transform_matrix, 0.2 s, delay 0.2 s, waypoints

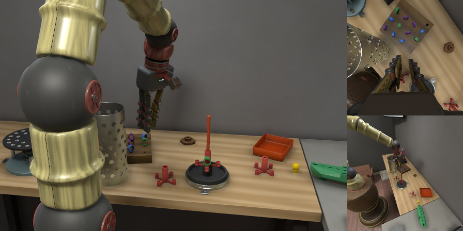R 528 -167 152, 18 12 -98, 59 -81 1, 19. Base. Camera -527 -82 606, 91 -14 -38, -15 -99 0
matrix: 0.789 0.586 0.183 0.528 0.573 -0.810 0.121 -0.167 0.219 0.009 -0.976 0.152; gripper: 0.019
base: 0.000 0.000 0.000

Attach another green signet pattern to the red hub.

matrix: 0.872 0.452 0.186 0.570 0.443 -0.892 0.088 -0.136 0.206 0.005 -0.979 0.143
base: 0.001 0.000 0.000
